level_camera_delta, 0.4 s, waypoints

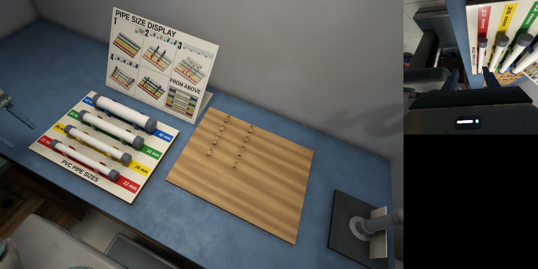R -442 530 320, 54 81 -25, 42 -1 91, 57. Base. Camera 1493, 8 83 55, 100 -9 0

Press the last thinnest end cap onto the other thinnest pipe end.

R488462478503500508553 B500500500
